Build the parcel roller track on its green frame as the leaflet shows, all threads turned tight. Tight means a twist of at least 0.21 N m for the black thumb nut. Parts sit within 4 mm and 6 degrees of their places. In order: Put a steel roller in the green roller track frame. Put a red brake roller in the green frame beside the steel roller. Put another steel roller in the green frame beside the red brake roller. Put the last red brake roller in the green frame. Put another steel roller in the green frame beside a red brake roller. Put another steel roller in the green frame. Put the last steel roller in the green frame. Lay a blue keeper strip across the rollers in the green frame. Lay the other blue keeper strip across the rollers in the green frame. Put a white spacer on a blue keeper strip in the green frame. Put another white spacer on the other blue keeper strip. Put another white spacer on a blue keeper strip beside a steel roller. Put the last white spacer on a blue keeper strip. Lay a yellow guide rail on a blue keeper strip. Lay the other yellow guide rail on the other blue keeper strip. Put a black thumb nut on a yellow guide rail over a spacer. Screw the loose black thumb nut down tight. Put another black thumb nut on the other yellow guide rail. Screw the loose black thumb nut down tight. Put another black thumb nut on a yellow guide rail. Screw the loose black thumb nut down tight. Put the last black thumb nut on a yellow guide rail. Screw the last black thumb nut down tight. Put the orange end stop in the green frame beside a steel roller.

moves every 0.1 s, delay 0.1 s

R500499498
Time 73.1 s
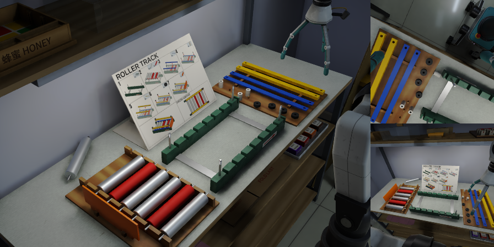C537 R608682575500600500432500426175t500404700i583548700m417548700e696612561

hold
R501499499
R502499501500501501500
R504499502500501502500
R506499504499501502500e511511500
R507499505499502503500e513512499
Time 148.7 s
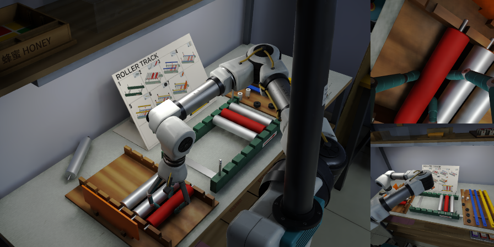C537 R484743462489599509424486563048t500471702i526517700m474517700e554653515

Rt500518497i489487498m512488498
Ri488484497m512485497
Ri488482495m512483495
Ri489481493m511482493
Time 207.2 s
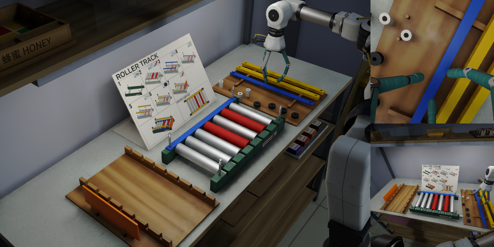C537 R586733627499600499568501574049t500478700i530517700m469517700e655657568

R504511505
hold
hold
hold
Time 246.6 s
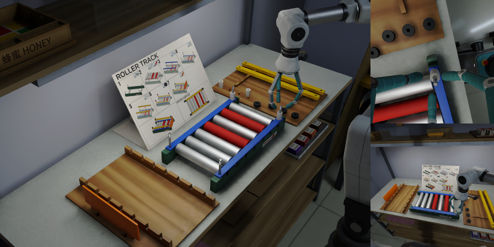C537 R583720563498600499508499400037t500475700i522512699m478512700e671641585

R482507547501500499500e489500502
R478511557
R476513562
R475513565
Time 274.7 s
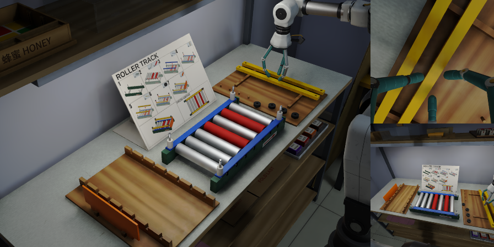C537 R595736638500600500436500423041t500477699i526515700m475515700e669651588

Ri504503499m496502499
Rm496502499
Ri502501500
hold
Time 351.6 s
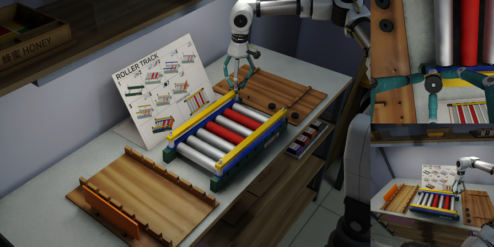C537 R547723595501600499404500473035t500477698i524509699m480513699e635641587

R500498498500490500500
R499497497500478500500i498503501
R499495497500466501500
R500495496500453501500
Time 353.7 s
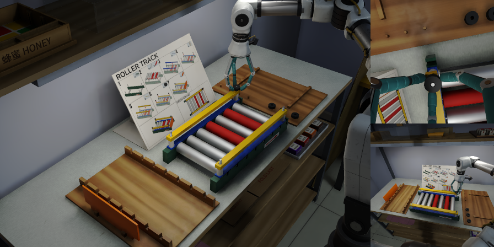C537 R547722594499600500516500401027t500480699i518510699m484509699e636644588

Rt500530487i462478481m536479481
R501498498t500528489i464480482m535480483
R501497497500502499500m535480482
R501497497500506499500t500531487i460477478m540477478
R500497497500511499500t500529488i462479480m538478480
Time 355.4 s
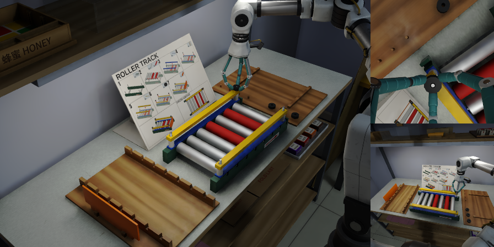C537 R547723594500600500466500406021t500484697i516507698m486510698e636643587

R500497497500516500500m546467470
R500497497500515500500i447479469
R500497497500512500500
R500497497500509500500
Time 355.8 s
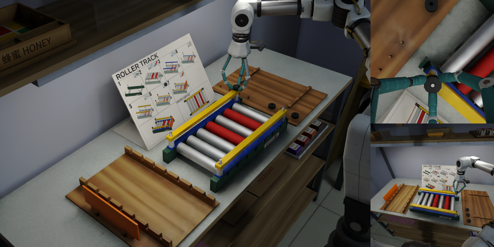C537 R547723594500600499450499413021t500484697i516507698m486509698e636643587

R500497497501507500500
R500497497501506500500
R500497497500506500500
R500497498500506500500
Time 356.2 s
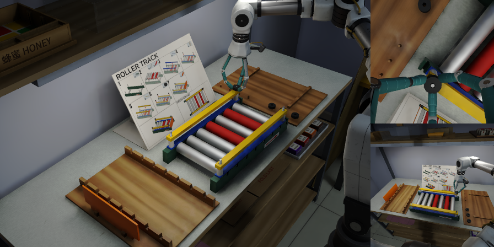C537 R547723594500600500443500418021t500484697i516508698m485509698e636643587

R500497498500506500500t500537483i447480469m546467469
R500497497500505500500
R500497497500505500500
R500497498500505500500
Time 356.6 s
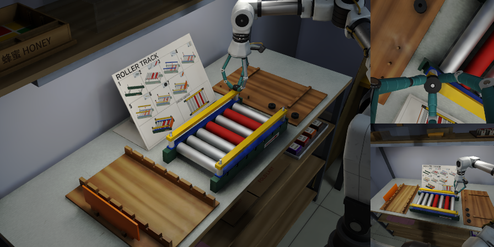C537 R547723594500600500438499422021t500484697i516508698m485509698e636643587

R500497498500506500500
R499497498500507500500
R499497498500510500500
R499497497500512500500
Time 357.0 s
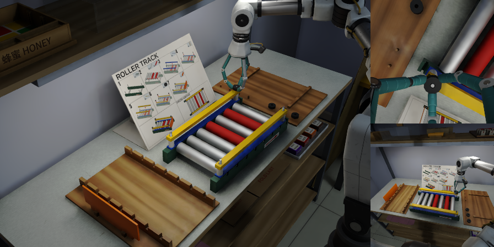C537 R547723594500600499433499425021t500484697i515508698m485509698e636643587

R500497497501511500500i446481469m547466469
R500497498501509500500
R500497498500507500500
R499497498500506500500
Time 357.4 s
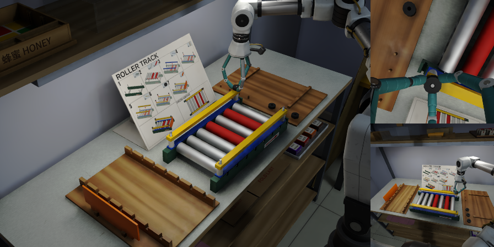C537 R547723594500600500425500434021t500484697i515508698m485509698e636642587

R499497498500506500500
R499497498500506500500
R499497498500509500500
R500497498500512500500
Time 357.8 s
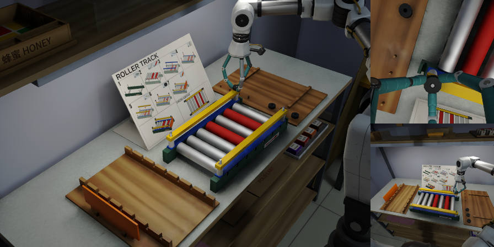C537 R547723594500600500421499438021t500484697i515508698m485509698e636642587

R500497498500512500500
R499497498500509500500
R499497498500507500500
R499497498501506500500t500536484i446482469
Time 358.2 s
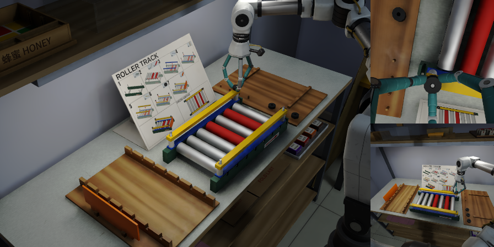C537 R547723594500600499415499448021t500484697i516508698m485509698e636642587

R499497498501506500500
R499497498500506500500
R499497498500506500500
R500497498500506500500i446483469m547465468
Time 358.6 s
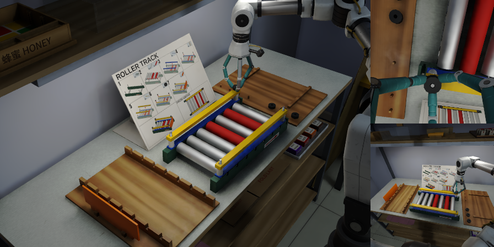C537 R547723594500600500412500453021t500484697i516508698m485509698e636642587

R500497498500506500500
R499497498500506500500m546465469
R499497498500506500500
R499497498500507500500
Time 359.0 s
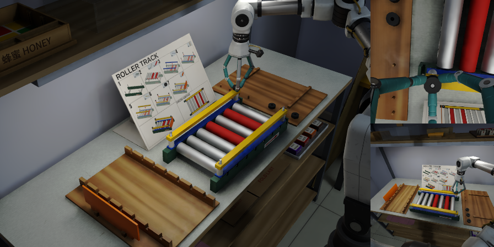C537 R547723594500600499409499458021t500484697i516508698m485509698e636642587

R499497498500510500500
R499497498501513500500i446484469e500496499
R499497498501515500500
R499497498500515500500
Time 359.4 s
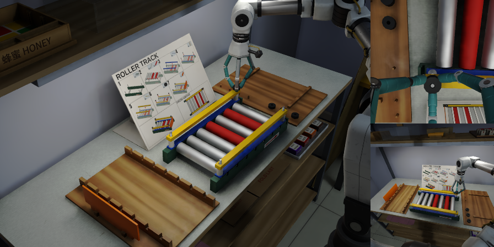C537 R547723594500600499406500467021t500484697i516508698m485509698e636642587

R499497498500513500500i445485469m545464469
R499497498500510500500
R499497498500508500500
R499497498500507500500t500535485i445487470m544462469
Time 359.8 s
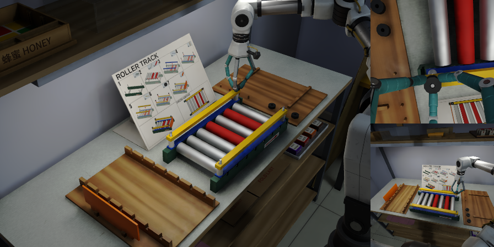C537 R547723594500600500402500480021t500484697i516507698m486510698e636641587

R499497498500507500500
R499497498500506500500
R500498498500499500500i444488470m543461469
hold
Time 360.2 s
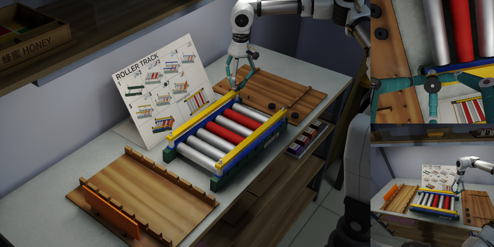C537 R547723594500600500401500486021t500484697i516507698m486510698e636640587

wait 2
Ri445489470
Rt500525491i458491481m534473481
Rt500507498i487498496m510491496
Rt500499500i501500500m499500500
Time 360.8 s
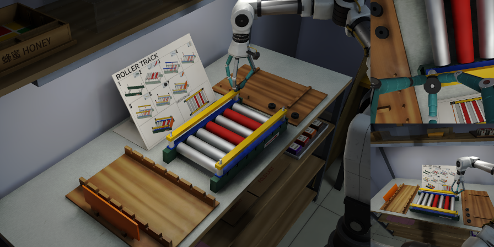C537 R547723594500600500401500483021t500484697i516507698m485510698e636641587

Rt500499500i501501500m499500500
Rt500499500i501501500m499500500
Rt500499500i501502500m499500500
Rt500493500i505505500m494503500
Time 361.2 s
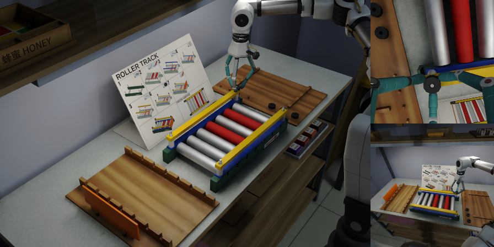C537 R547722594500600500401500484027t500481698i518508698m483512698e636641587

Rt500490501i506505501m492503501
Ri505504501
hold
Rt500499501
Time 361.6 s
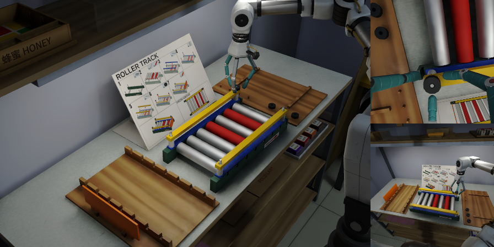C537 R547722594500600499401500484045t500470699i524514699m475515699e636641587

Ri501501500
R501497499
R501488499
R501477499500498500500
R505467499500490500500
R509466498500480500500
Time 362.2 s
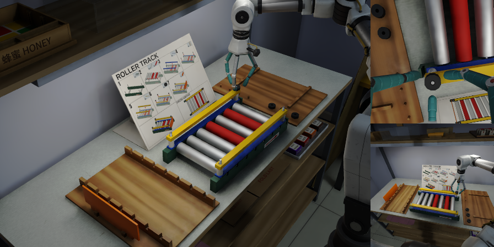C537 R547718594500600499401500483045t500470699i525514699m475515699e636640587

R515478499501468500500
R520493500501458500500
R525506500501448500500
R527513501500441500500e527512505
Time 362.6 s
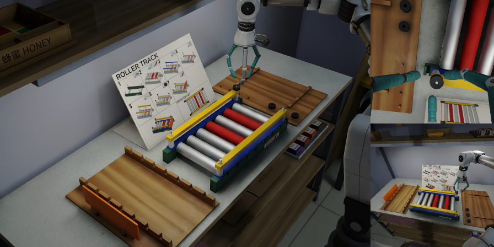C537 R551712594500600500411500454045t500470699i525514699m475515699e641638587

R529515501500436500500
R530516500500434500500
R530516500500434500500
R530516500501434500500
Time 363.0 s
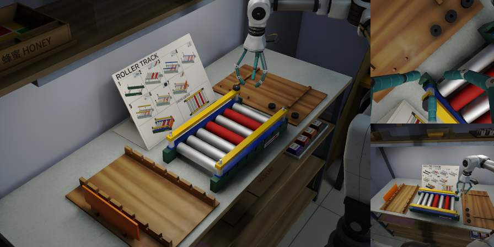C537 R562717595499600500472500404045t500470699i525514699m475515699e650642588

R530516500501434500500e529512500
R530516500501433500500
R530516500500433499500
R529516500500434499500
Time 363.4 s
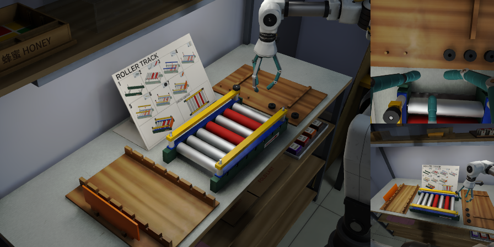C537 R572723595499600500546500411045t500470699i525514699m475515699e660646588

R528515500500438500500
R526515500500443500500
R522519500500453500500e522510497
R516523500500463500500
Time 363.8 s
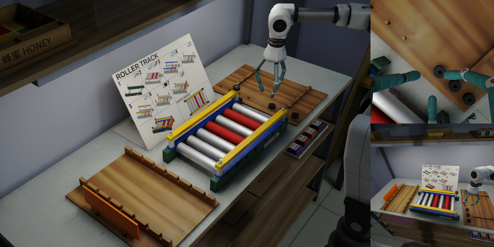C537 R581729595500600500593500463045t500470699i525514699m475515699e669652588

R510524500500477500500
R505522499
R501514498
R500506498
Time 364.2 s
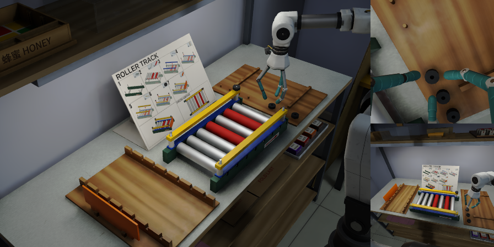C537 R585737596500600499599500488045t500470699i525514699m475515699e673654587

hold
hold
R500500499501500500500e502508501
R500507498501499500500
R500515498
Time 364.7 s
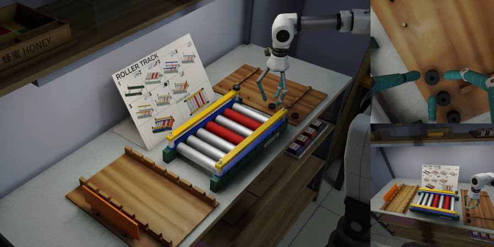C537 R585738596500600500599500489045t500470699i525514699m475515699e673655587

R500517499501499500500
R501517498
R501512498
R500507498
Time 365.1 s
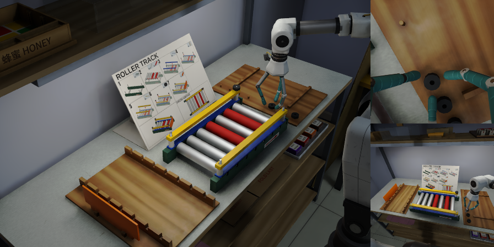C537 R585744596500600501599500490045t500470699i525514699m475515699e673658588

hold
hold
hold
Rt500506500i495498500m505497500
Rt500511500i491495500m509494500
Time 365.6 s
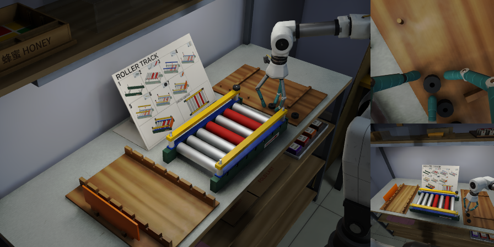C537 R585746595500600501599500490045t500470699i525514699m475515699e673658588

Rt500512500i490494500m510494500
Rt500504499i495497499m505497499
Rt500507498i491494497m509495497
Rt500510496i486492495m514492495
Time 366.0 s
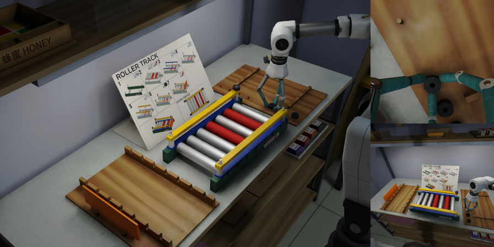C537 R585746595500600501599500490026t500481700i517510700m483510700e673658588

R500493499
R500483499
R500468497500496500500m513492495
R500452494500489500500
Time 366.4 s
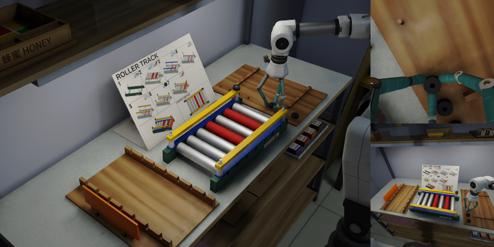C537 R585744596500600501599500490024t500482698i516509699m484509699e673658588

R501446487500475500500e503486498
R501451480500458499500e503487498
R502464474500444499500e502490498
R502476472500437499500e502495499
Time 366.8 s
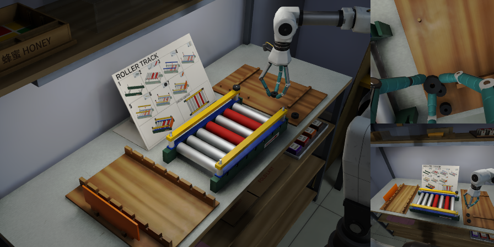C537 R585728593500600501599500514024t500482698i516509699m484509699e674654587

R502483471500435499500e502497499
R502485470499434500500e500499499
R502486470499433499500e501499500
R501486471499433500500e500497499
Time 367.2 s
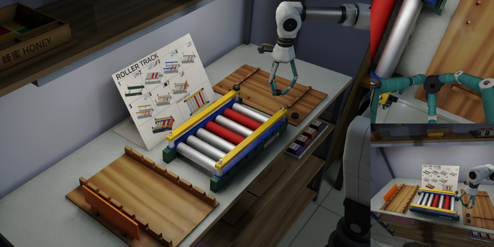C537 R585722583500600501563500577024t500482698i516509699m484509699e674652587

R501486471500433500500
R502487470500433500500
R502487470500433500500
R502487470500434499500
